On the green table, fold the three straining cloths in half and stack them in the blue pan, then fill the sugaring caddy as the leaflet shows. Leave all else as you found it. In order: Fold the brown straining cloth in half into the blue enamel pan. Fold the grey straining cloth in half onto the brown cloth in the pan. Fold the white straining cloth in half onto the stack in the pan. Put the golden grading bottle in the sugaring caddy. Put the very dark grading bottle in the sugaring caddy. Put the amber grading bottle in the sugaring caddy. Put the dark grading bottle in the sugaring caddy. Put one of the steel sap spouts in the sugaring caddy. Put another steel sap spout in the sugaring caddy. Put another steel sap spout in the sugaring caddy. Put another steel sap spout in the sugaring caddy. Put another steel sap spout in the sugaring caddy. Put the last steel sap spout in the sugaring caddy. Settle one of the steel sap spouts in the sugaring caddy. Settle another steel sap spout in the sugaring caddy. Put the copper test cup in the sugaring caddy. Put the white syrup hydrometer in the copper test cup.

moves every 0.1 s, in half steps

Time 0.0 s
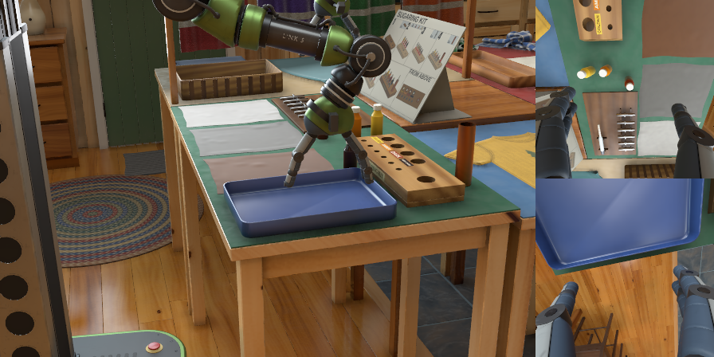C521 R525613551500600500599500512126t500425646i512574647m488574647e461527561 L539581696499600500401499488126t500575645i512426647m488426647e476494688

R497498501 L491496499
B501496500
B503484500
B507469500
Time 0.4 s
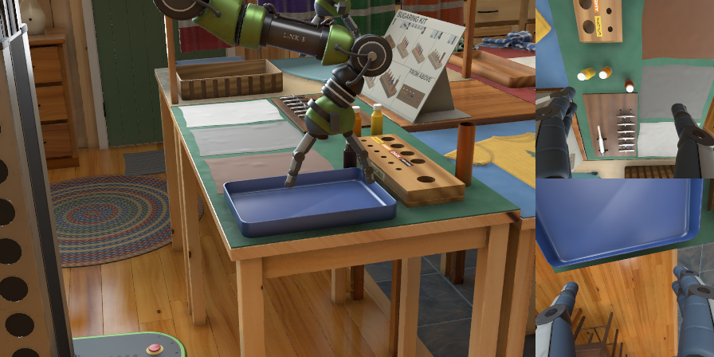C521 R526612549500600499599500512126t500425646i512574647m488574647e462526559 L539581694500600499401500488126t500575645i512426647m488426647e476493685

B510456500
B511448500
B511446499
B510451499
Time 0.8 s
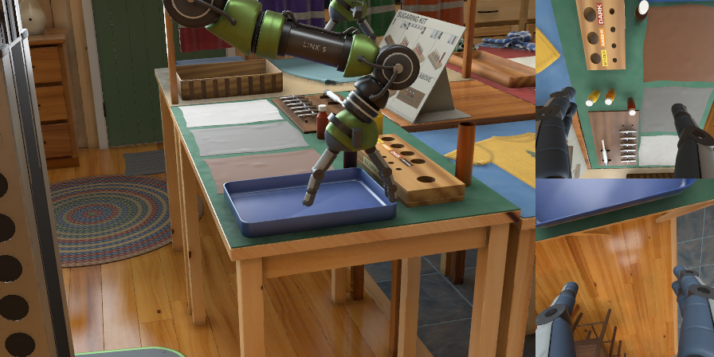C521 R534613526500600500599500512126t500425646i512574647m488574647e469526540 L547581671499600500401499488126t500575645i512426647m488426647e483493666

B509461500
B505476500
B502491500
hold
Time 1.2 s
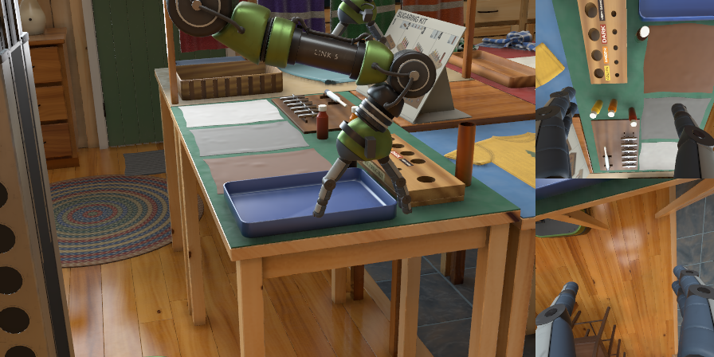C521 R536613518500600500599500512126t500425646i512574647m488574647e472527529 L550581663499600500401499488126t500575645i512426647m488426647e487494655

hold
hold
hold
hold
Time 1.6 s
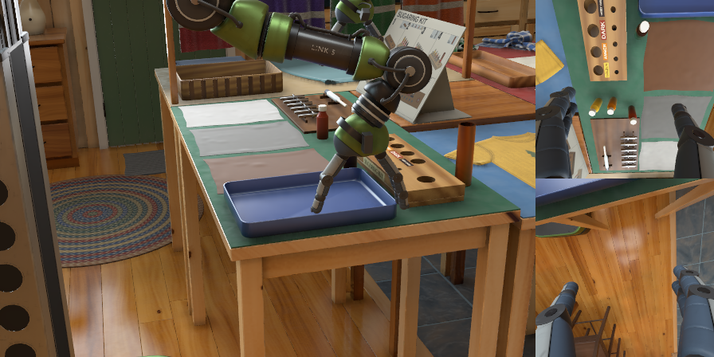C521 R536613520500600500599500512126t500425646i512574647m488574647e472526530 L549581664499600500401499488126t500575645i512426647m488426647e487493656

hold
hold
hold
hold
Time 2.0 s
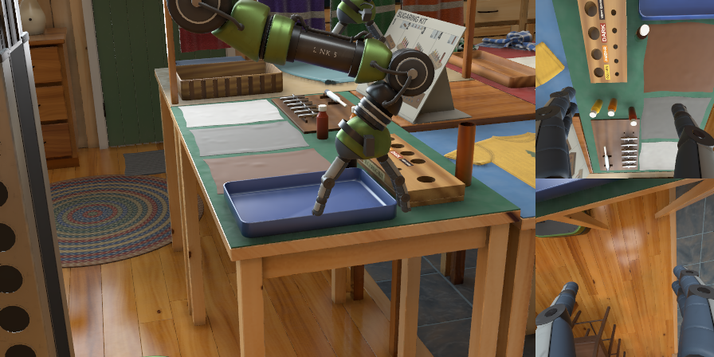C521 R536613519500600500599500512126t500425646i512574647m488574647e472526529 L550581663499600500401499488126t500575645i512426647m488426647e487493655

R504496522497504493500t500501500i500499500m500499500 L492504502499494497500t500499500i500501500m500501500
R514498539496510488500t500506502i500496501m500496501 L494512498502486494500t500494503i500505502m500505502
R526500569492518480500t500503500i500497500m500497500 L497524498504476491500t500497500i500503500m500503500
R532500590491524474500t500503501i500498501m500498501 L497532498506468487500t500497501i500502501m500502501
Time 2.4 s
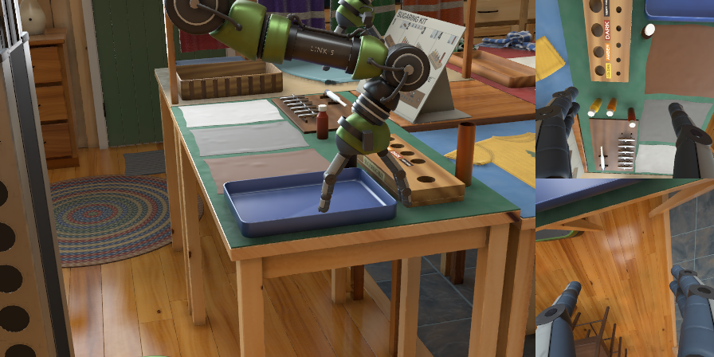C521 R539613525506600497600494507124t500429646i512570647m488570647e471527531 L550583663502600501402502481124t500571647i512430647m488430647e485496655

R531500606489526470500t500512503i500491503m500491503 L496538499507464486500t500489503i500508503m500508503
R525500615488528468500t500505499i500494499m500494499 L493540500509462484500t500496499i500505499m500505499
R511500617488528468500t500503499i500501499m500501499 L493540500509460484500t500494500i500503500m500503500
R498498615489530466500t500504500i500497500m500497500 L494540498507460483500t500496500i500503500m500503500
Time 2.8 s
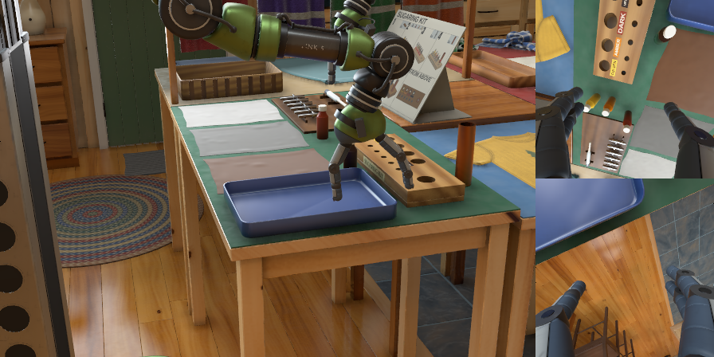C521 R544613542521597488597478493114t500435647i512566648m488566648e466531539 L550590664509599507408511462113t500564647i512435648m488435648e479506655

R485498613493532471500t500501499i500498499m500498499 L492540497505458486500t500502498i500499498m500499498
R476498612501534474500t500506499i500491499m500491499 L492540494504458488500t500495498i500508498m500508498
R469498615506536477500t500507498i500492498m500492498 L488538492502456489500t500494498i500508498m500508498
R464498616508538478500t500509499i500491499m500491499 L482538490501456491500t500490499i500510499m500510499
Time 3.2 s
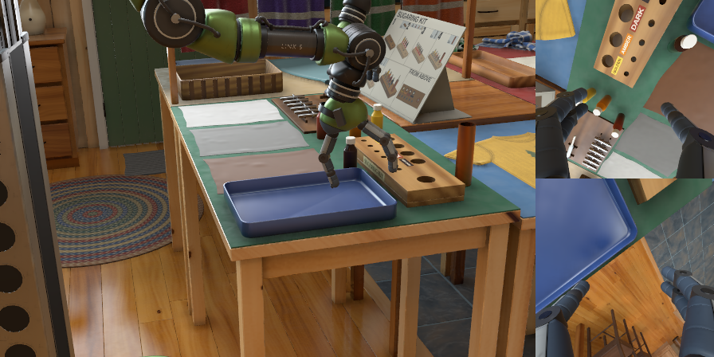C521 R541613560532593482590464476097t500443646i512557647m488557647e458535544 L550596663513598512420518442099t500558646i512443646m488443646e474512655

R460498618508538481500t500503500i500497500m500497500 L479536488501454491500t500498500i500502500m500502500
R458496617510538482500t500513501i500490501m500490501 L476534489500454493500t500489501i500509501m500509501
R458496617511538484500t500505500i500495500m500495500 L475530487500456493500t500495500i500506500m500506500
R454498612514538487500i500492500m500492500 L475528487497456493500t500493500i500509500m500509500
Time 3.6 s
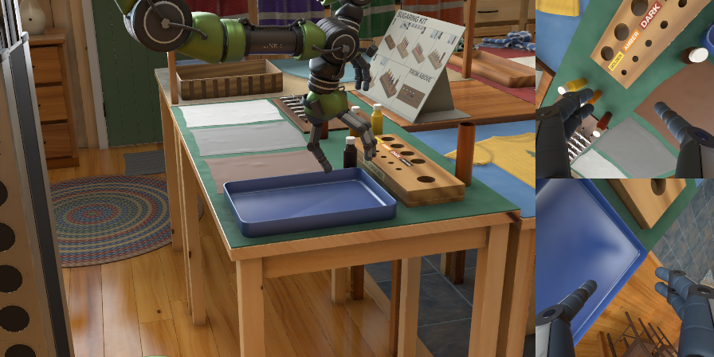C521 R535613578537591479580458457080t500452646i512549647m488549647e451537549 L547601661514598515437521425082t500550646i512450647m488450647e468519654

R447500609515538493500t500503499 L476526486496458495500i500504500m500504500
R437500605517538497500i500495500m500495500 L474526485495458497500t500496500i500505500m500505500
R425502601519538501500t500505500i500495500m500495500 L473524483494458498500t500496500i500505500m500505500
R414502596520538502500t500505500i500495500m500495500 L469524481494458498500t500492500i500505500m500505500
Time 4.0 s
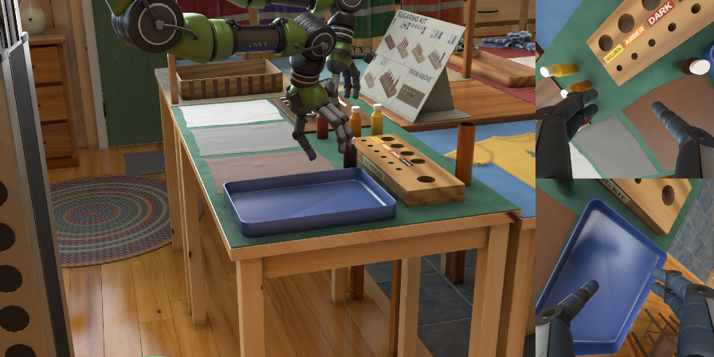C521 R526613594534592479568460438071t500456645i512543647m488543647e446539552 L543606659512598516456520412072t500546646i512456647m488456647e462524653

R408502592520538502500t500505500i500495500m500495500 L468520480492458497500t500496500i500505500m500505500
R401502587519536504500t500505500i500495500m500495500 L467518477491458499500t500496500i500505500m500505500
R400500584518536505500t500505500i500495500m500495500 L467516477491460499500t500495500i500505500m500505500
R401500580518534510500t500505500i500495500m500495500 L467514477492462502500i500505500m500505500
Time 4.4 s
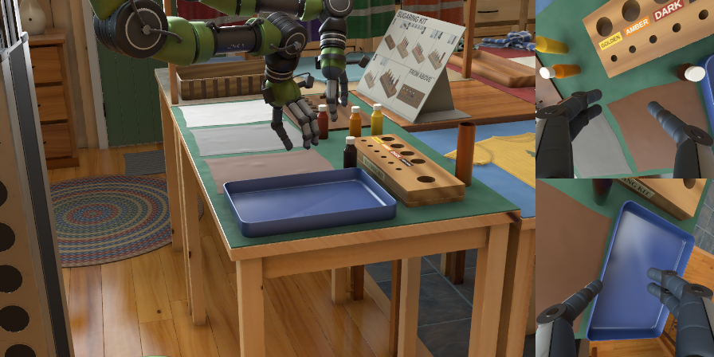C521 R512613608529594482555468423059t500461646i512538647m488538647e439541552 L538609656509599514477516404061t500540646i512462647m488462647e455529652

R403498577520532514500t500508499i500494499m500494499 L469512478491462503500t500495500i500504500m500504500
R403498574519530518500t500503500i500497500m500497500 L470512477489464502500t500493499i500506500m500506500
R400496572520530521500t500505499i500496499m500496499 L468510476488464504500t500498500i500502500m500502500
R396496569520530521500t500499500i500499500m500499500 L468508476488466504500t500494499i500505500m500505500
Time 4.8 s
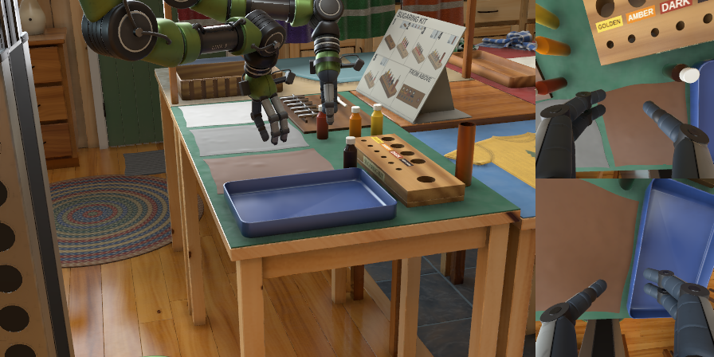C521 R497613620518598487543481412049t500467645i512533646m488533646e434542552 L534611653505599510495510401051t500534646i512466647m488466647e449533652

R391496563518528522500 L467506474488466504500t500501500i500501500m500501500
R390494560518528520500 L468504473488466504500t500501500
R395494554518526520500 L469504474488468504500t500502500i500499500m500499500
R403494545515524517500 L473504476489470502500
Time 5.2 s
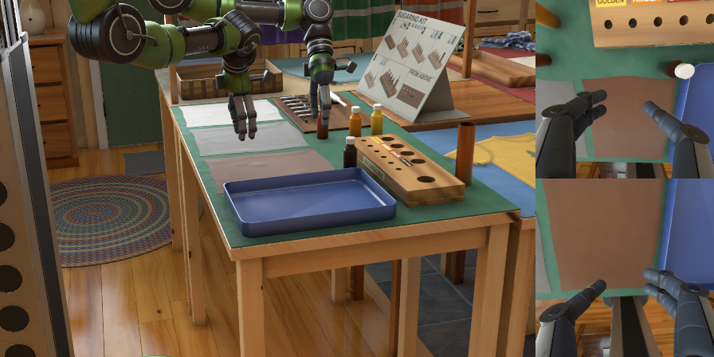C521 R480613630506600495531493405050t500466645i512533646m488533646e429543550 L529612649501600504513504401050t500534645i512467647m488467647e443536651

R422494536513520516500 L478502480492476502500
R439496526509516511500 L483500483494482501500
R463498515507510507500
R478498507 L493498493497494501500
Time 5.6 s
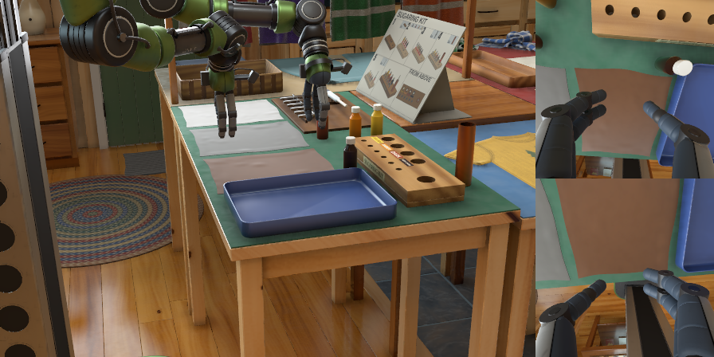C521 R471612634500600499523499403050t500466645i512533646m488533646e426543548 L526612647500600501522501403050t500534645i512467647m488467647e439538650

hold
hold
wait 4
R498498496 L497498498
hold
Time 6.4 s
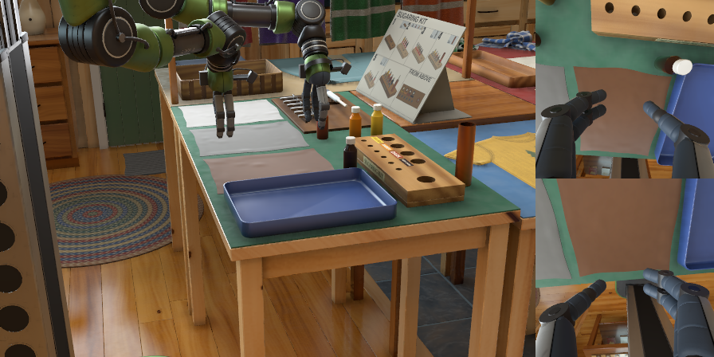C521 R470612635499600500523500403050t500466645i512533646m488533646e425544547 L526612646500600500523500403050t500534645i512467647m488467647e438538650

hold
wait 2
R498502499 L498502499
R498516499e502516501 L498514499e503516499
R498534499e502534501 L498532499e503534499
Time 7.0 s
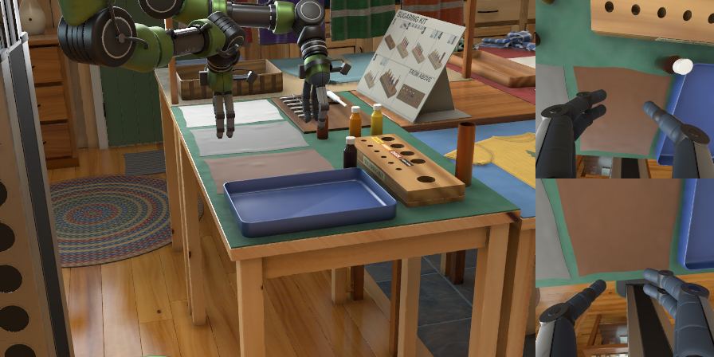C521 R470612634500600500523500403050t500466645i512533646m488533646e425544547 L526613646500600500523500403050t500534645i512467647m488467647e438538650

R498554499e503550502 L498552499e504550501
R498566499e502556504 L498566499e507556500
R498568499e502558504 L499568497e507556500
R498562499e502558501 L499562497e504556501
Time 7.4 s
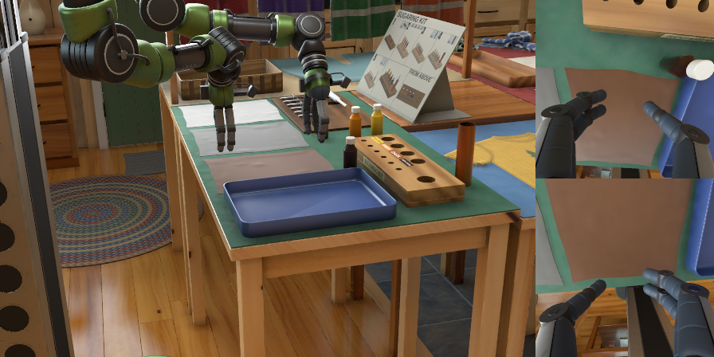C521 R470622634499600500523500403050t500466645i512533646m488533646e425552547 L526622646500600500523500403050t500534645i512467647m488467647e438546650

R498558499e502558501 L497558498e503558499
R498550499e500558500 L497550498e500558500
R498538499e500552500 L497536498e498554499
hold
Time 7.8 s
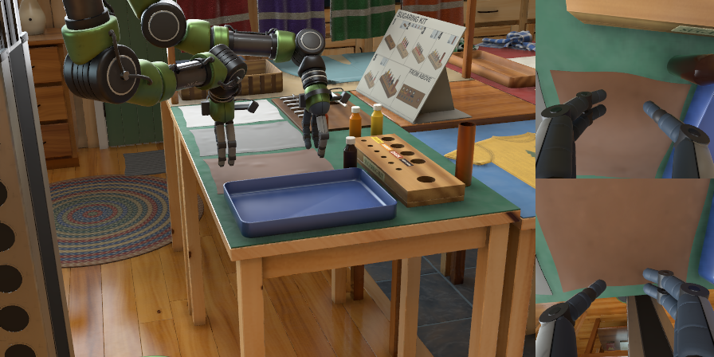C521 R470630634500600500523500403050t500466645i512533646m488533646e425561547 L526630646500600500523500403050t500534645i512467647m488467647e438555650

L498506499
hold
hold
hold
R498504499 L500504500
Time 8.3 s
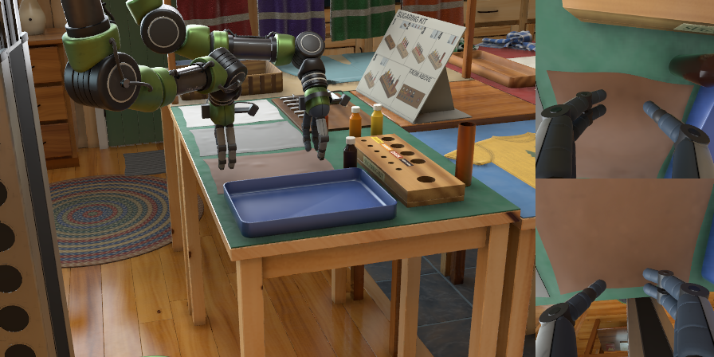C521 R470631634500600500523500403050t500466645i512533646m488533646e425563547 L526631646500600500523500403050t500534645i512467647m488467647e438557650

R497508501 L500508500
R496516502 L499516502
R495520504 L498520503
R495524504 L498524503
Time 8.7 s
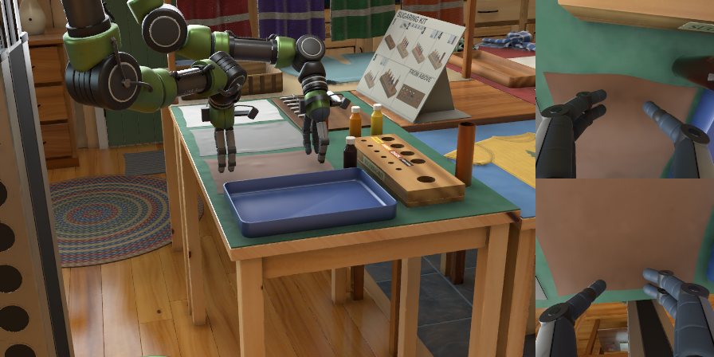C521 R470634635499600500523500403050t500466645i512533646m488533646e426563548 L526634647500600500523500403050t500534645i512467647m488467647e439557650

R495524504 L499524504500502500500
R496522502 L499522504
R496516502
L499508502
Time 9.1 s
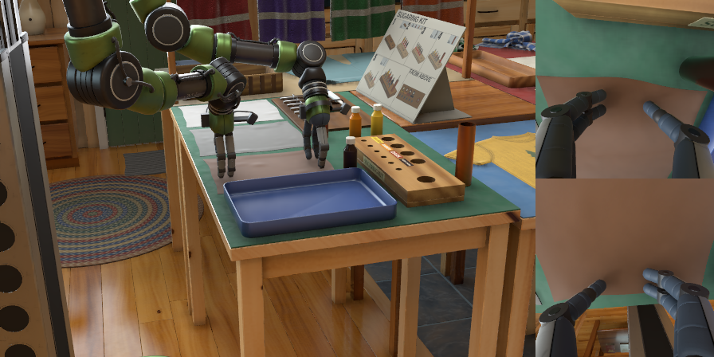C521 R470637636499600500523500403050t500466645i512533646m488533646e426563549 L526637647500600500522500403050t500534645i512467647m488467647e440556651

hold
hold
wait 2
R498502499 L498500499
R498504499 L498502499
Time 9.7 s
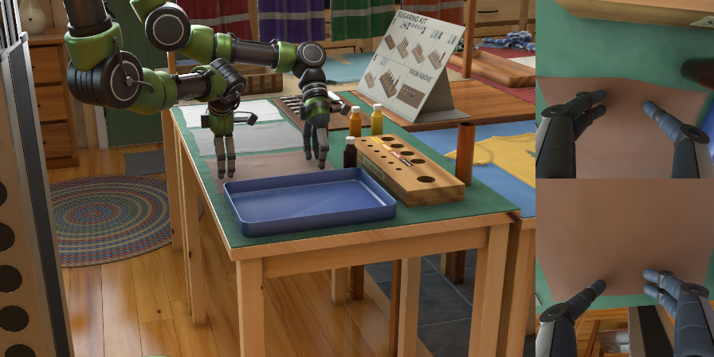C521 R470637636500600500523500403050t500466645i512533646m488533646e426562549 L526637648500600500522500403050t500534645i512467647m488467647e440556651

R498506499 L498504499
R498506499 L498506499
R499506497 L498506499
R499508497 L498506499
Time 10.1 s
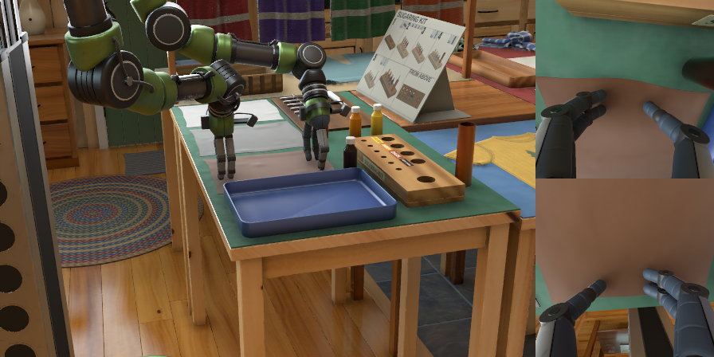C521 R470638636500600500523500403051t500466645i512533646m488533646e426562549 L526638648500600500522500403050t500534645i512467647m488467647e441556651

hold
R498506499m500500501
hold
Rt500500501 L498506499
Ri500500501
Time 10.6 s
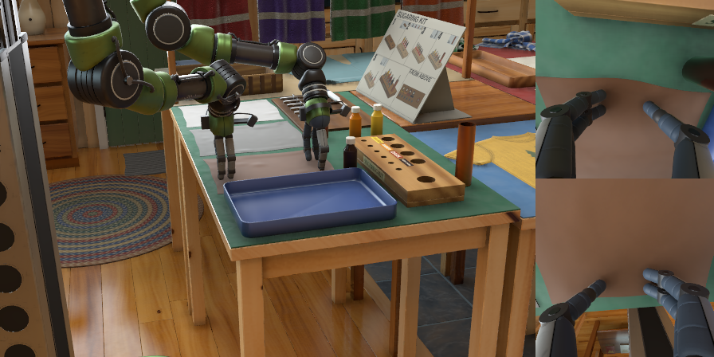C521 R470638636500600500523500403050t500466645i512533646m488533646e427562549 L526638648500600500523500403050t500534645i512467646m488467646e441556651

Rt500500501m500500501
R499506497i500500501
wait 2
Rt500504500i500497500m500498500 Lt500497500i500503500m500503500
R499506497498500499500t500509498i500493499m500494499 L498504499500500500500t500489498i500508499m500508499
R499504497t500517495i500487497m500488497 L498504499502500501500t500480495i500515497m500515497
Rt500525492i500480495m500480495 Lt500472490i500523494m500523494
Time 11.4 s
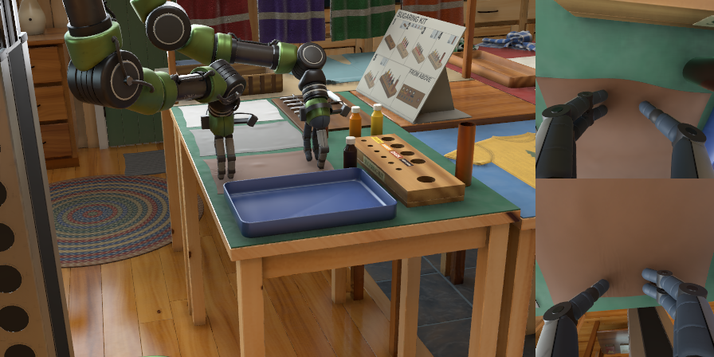C521 R470638636500600499523499403040t500473644i512530646m488530646e427562549 L526638648500600501523501403036t500525644i512471646m488472646e441556651

Rt500524491i500479494m500479494 L498504496t500478491i500522494m500521494
Rt500490504i500504502m500503502 Lt500512505i500494503m500494503
L497498498
Rm500512504 Li500486504
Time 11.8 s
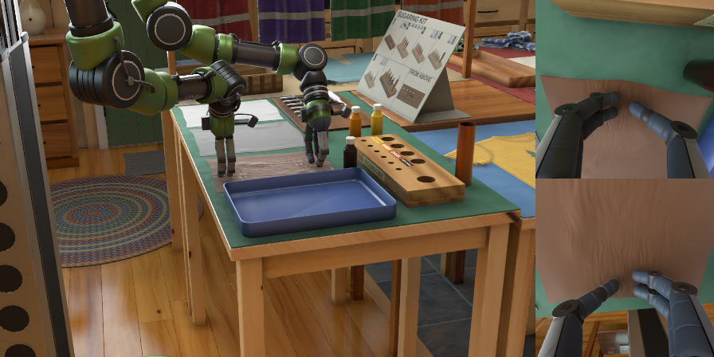C521 R470638636500600499523499403024t500480643i512521645m488521645e426562549 L527639647500600501523501403020t500519643i512482645m488481645e441556651

Rt500491502i500507502m500507502 Lt500511502i500489502m500490502
Rt500495501i500504501m500505501 Lt500508502i500492501m500492501
Rt500496501i500504501m500505501 Lt500508502i500494501m500493501
Li500494501m500493501
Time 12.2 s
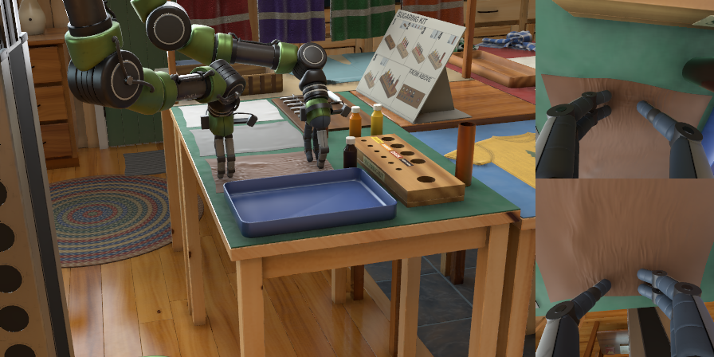C521 R470638636500600499523499403036t500472645i512526646m488526646e426562549 L526638648500600501523501403035t500525645i512473646m488474646e441556651

Li500496501m500495501
R499504497m500503501 Lt500507501
R499506497t500498500 L498506499503500499500i500498501m500498501
R499508497497500501500 L498506499504500501500i500499501
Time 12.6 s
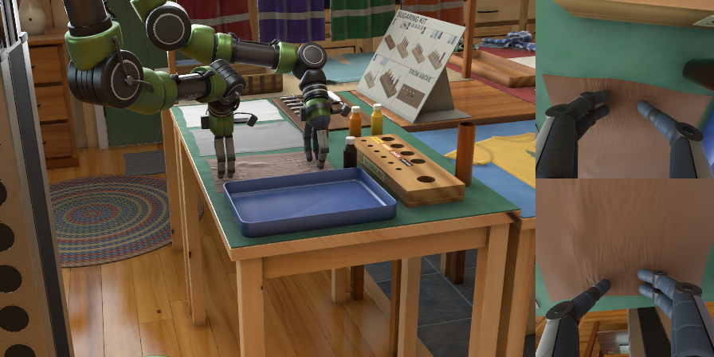C521 R470638636500600499523499403038t500472646i512526646m488527646e427562549 L526638648500600502522502403038t500527645i512472647m488472647e441556651

Lt500499500i500501500m500501500
L499508497503500502500t500494499i500504499m500504499
R499510497t500499501 Lt500492498i500506498m500506498
Ri500501500m500501500
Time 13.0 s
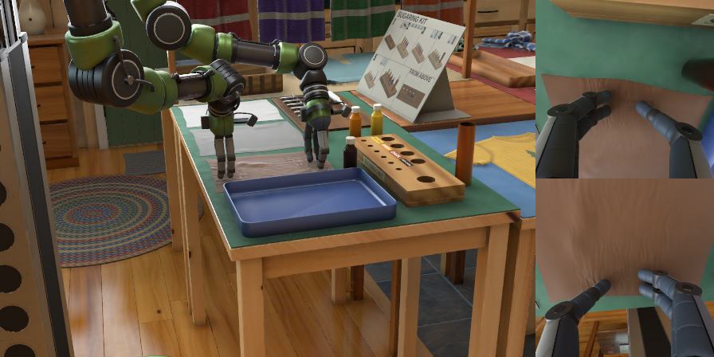C521 R470638636500600498523499403038t500472645i512526646m488527646e427562550 L526638647499600503522503403031t500524644i512476645m488476646e442556650

R499508497498500499500t500504499i500497499m500497499 Li500503500m500503500
Rt500507498i500494499m500494499 Lt500498501i500500501m500500501
Lt500499501i500499501m500499501
hold
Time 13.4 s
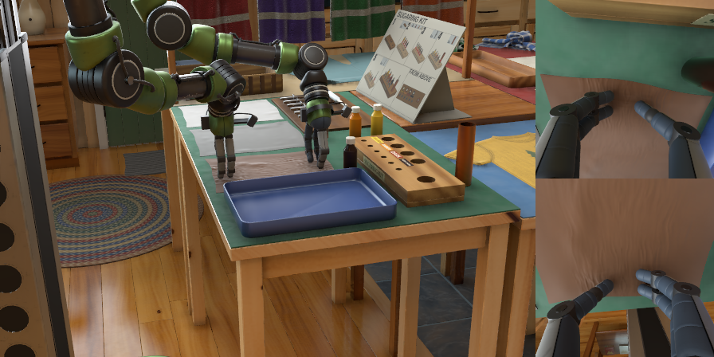C521 R470638636500600498523498403030t500477644i512523646m488525646e427562550 L526638647499600503522503403028t500522644i512477646m488477646e442556650

Rt500503500
R498506499m500497500 Lt500500501
Rt500499501i500499500m500498500 Li500498501
Lt500501501
Rt500498501m500499501
Rt500497502i500501501m500501501 Lt500502501i500500501
R498508499t500499501i500500501m500500501 Lm500500501
Rt500504499i500496499m500496499 L498506503504498501500
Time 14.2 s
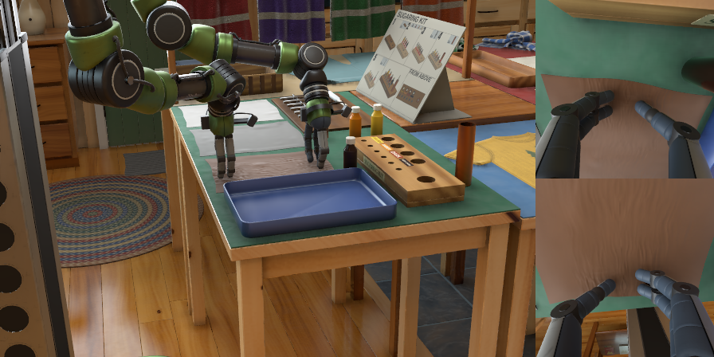C521 R470638636500600498523498403028t500479644i512523646m488525646e427562550 L526638647499600503522503403029t500523645i512478647m488477646e442556650

Rt500510497i500491498m500491498 Lt500498500i500502500m500502500
R498508499t500513495i500488497m500488497 L496508502t500491498i500507498m500507498
Rt500511496 Lt500485495i500512496m500511496
Rt500505499 Lt500487496i500510497m500509497
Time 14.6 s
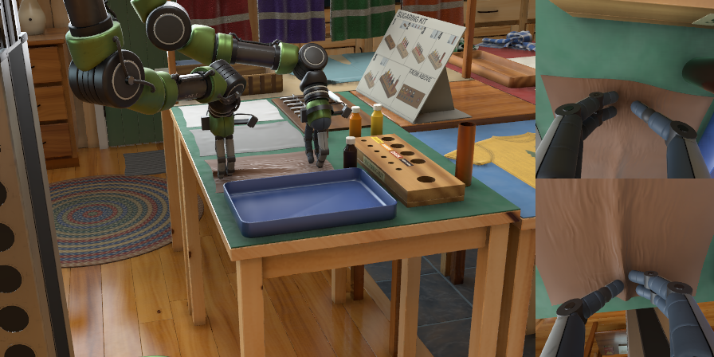C521 R470639635500600497523497403009t500491640i512513644m488522645e427562550 L526639647499600504523504403012t500514642i512484644m488484644e441556650

Rt500501501m500490499 Lt500489497i500508498m500508498
Rt500498502i500500501m500492500 L497504501500500500500t500497500i500505500m500503500
Rt500496502i500502501m500495500 Lt500501502i500502501m500500501
R497506501t500496502i500503502m500495500 L498506499t500504503m500498502
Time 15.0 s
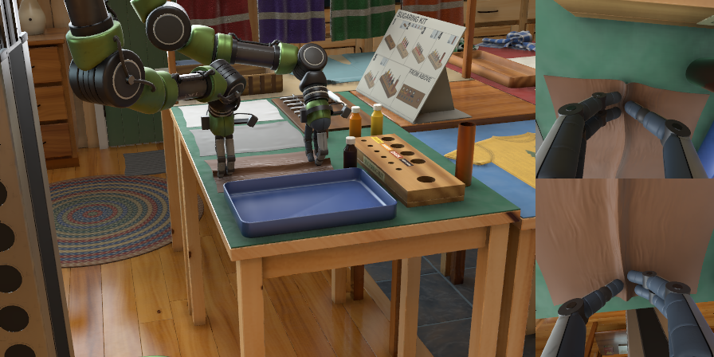C521 R470638636500600497523497403011t500489642i512512644m488521645e427562550 L526639648499600505523505403005t500509642i512487644m488488644e441556650

Rt500496502m500496500 Lt500504503i500500502m500498502
Rt500496502i500503502m500497501 L498508499t500504502m500498502
Rt500496502i500503501
Lt500504502
Lt500504502m500497501
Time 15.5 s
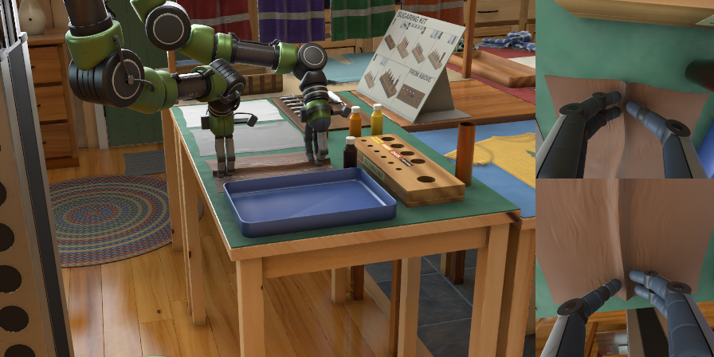C521 R470638636501600497523497403015t500487644i512516646m488521646e427562550 L526639648499600505523505403006t500511643i512487645m488488645e441556650

Rt500496501m500497500 Li500499501
Rm500498500
hold
Lt500505502
hold
Rt500496502
Rt500501500i500498499m500494499 L498508499t500502501i500502501m500499501
R498506499t500507498i500493498m500489498 L498506499t500499500i500504500m500502500
R498504499t500513494i500488496m500484496 L498504499t500497499i500506499m500503499
Lm500503499
Rt500513493i500489495m500482494 Lt500492497i500510497m500507498
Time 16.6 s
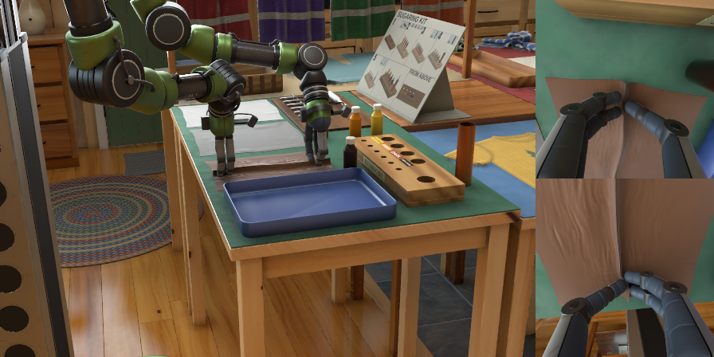C521 R470639636500600497523497403000t500495640i512508643m488511644e427562550 L526639648499600505523505403003t500509643i512487645m488490645e441556650

R497500501t500508497i500492497m500490497 L497502498t500492497i500510497m500507498
Rt500505499i500494499m500495499 L498502496
R497502498t500503500i500496500m500497500 Lt500497499i500507499m500504499
R497504498t500501501i500497500m500498500 Lt500499500i500504500m500502500
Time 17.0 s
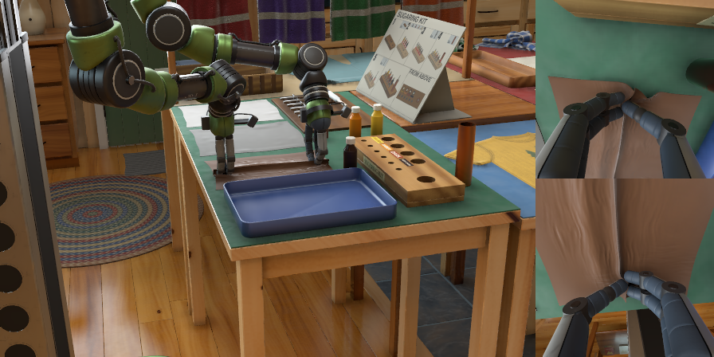C521 R470639636500600498523498403000t500495641i512508644m488509644e427562550 L526639648499600505523505403000t500505642i512492644m488492644e441556650

Rt500499501i500499500m500499500 Lt500501501i500502500m500501500
Rt500498502i500500501m500501501 L498504499t500502502i500501500m500499501
Rt500497502i500501501m500502501 Lt500503502
Lt500501501
hold
Rt500502500i500498500m500498500 Lt500498499i500504499m500503499
Rt500507497i500494498m500494498 Lt500494497i500507498m500506498
Rt500509496i500492497m500492498
R498504496m500493498
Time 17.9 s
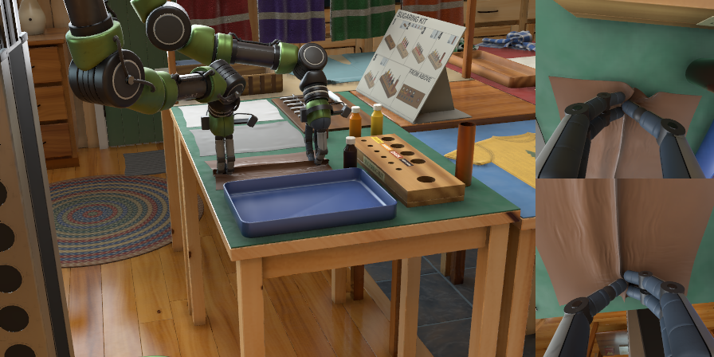C521 R470639636501600498523498403000t500494643i512507645m488508645e427562550 L526639648499600505523505403000t500505642i512492645m488493645e441556650

Rt500516491i500486494m500487494 Lt500488493i500512495m500511495
Rt500520488i500483492m500484492 Lt500481489i500518492m500516492
Rm500483492 L498502496t500481489m500517492
R497504498 L498502496i500518492
Lt500482489
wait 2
R497496498 L498496496i500518491
R498488496 L498486496
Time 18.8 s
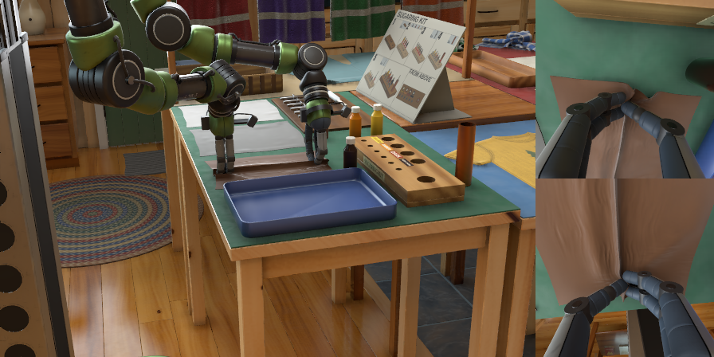C521 R470639636501600498523498403000t500495642i512506644m488507644e427562550 L526639648499600504523504403000t500504642i512494645m488494644e441556650

R498474496502500501500 L498472496
R499460497i500484492 L499458497500502500500
R499452497504500501500 L498452499
R498450499504500501500 L498450499502502501500
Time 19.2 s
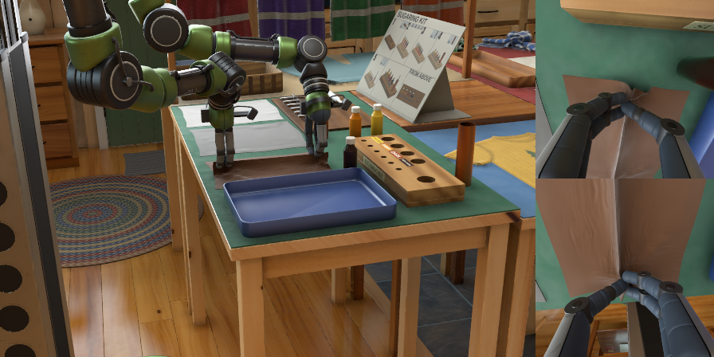C521 R470633636500600499523499403000t500496642i512506644m488507644e426563549 L526633647499600504522504403000t500504642i512494645m488494644e439557650

R498450499509500501500 L500450500
R499450497512500504500 L500450500504500501500
R498450496517500504500 L500450500506500502500
R499450494518500505500 L498450499
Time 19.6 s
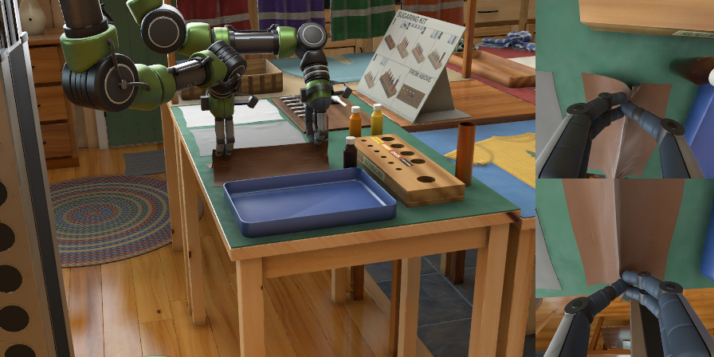C521 R470625636499600505523506403000t500496642i512506644m488507644e425563546 L526625648499600506522507403000t500504642i512494645m488494644e438557649

R498448496518500505500 L499448497506500502500
R499450494518500505500 L499448497
R498450496518500505500 L499448497506500502500
R498450496519500504500 L498448499
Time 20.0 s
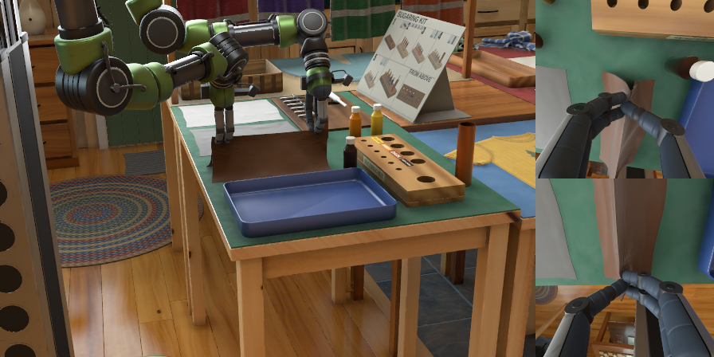C521 R470618635496599515522516404000t500496642i512506644m488507644e423564542 L526618648498600509522509403000t500504642i512494645m488494644e438558649

R498450496519500504500 L498448499506500502500
R498450496518500503500 L498450499
R499454497517500504500 L498452499504500501500
R498458496514500505500 L498458499504500501500
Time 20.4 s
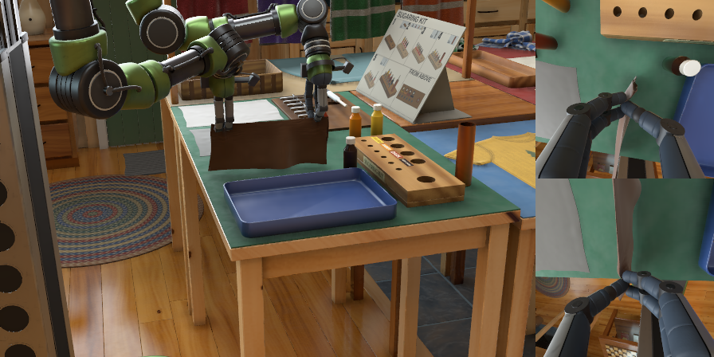C521 R470610635494597525522525406000t500496642i512506644m488507644e421564540 L526610648497599511522512403000t500504642i512494645m488494644e438557649

R499466497512500504500 L498464499504500501500
R499474497511500502500 L498474499
R498484499 L500482500
hold
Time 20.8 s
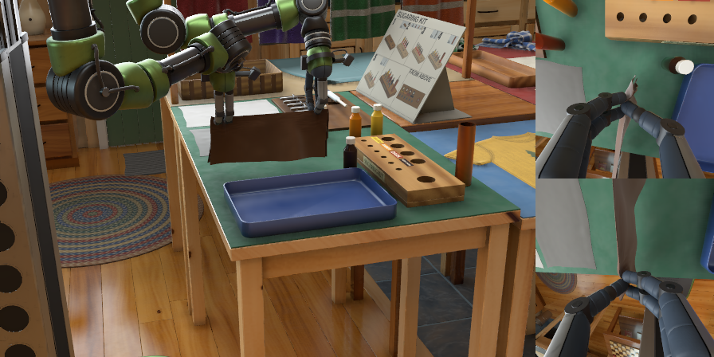C521 R470606635493595529521530407000t500496642i512506644m488507644e420564538 L526606648497599513522513403000t500504642i512494645m488494644e438557648

hold
L498498499
hold
hold
